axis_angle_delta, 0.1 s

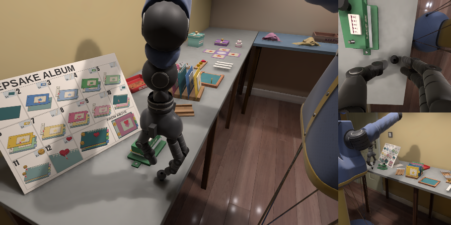R 501 170 72, 0 0 -100, -100 0 0, 31, tips 0 -28 176, 15 26 178, -15 26 178. Base. Camera 303 552 509, 36 -77 -54, -90 -43 1

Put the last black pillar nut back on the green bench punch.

position: 0.1 0.1 -0.6; gripper: 3.1; thumb: 0.0 0.0 0.0; index: 0.0 0.0 -0.1; middle: 0.0 -0.1 0.0
